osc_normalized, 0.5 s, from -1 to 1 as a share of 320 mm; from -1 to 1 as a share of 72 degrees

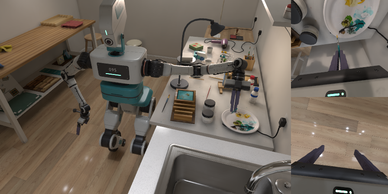R 49 -427 345, 0 -34 -94, -100 0 0, 128. L 159 713 887, 64 0 -77, 1 100 1, 6. Base. Camera 1137 507 1651, -76 -24 -60, -28 96 -2

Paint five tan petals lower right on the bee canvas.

[0.000, 0.000, 0.000, 0.000, 0.000, 0.000, -1.00, 0.195, -0.303, 0.118, -0.004, 0.054, -0.235, 1.00, 0.000, 0.000, 0.000]
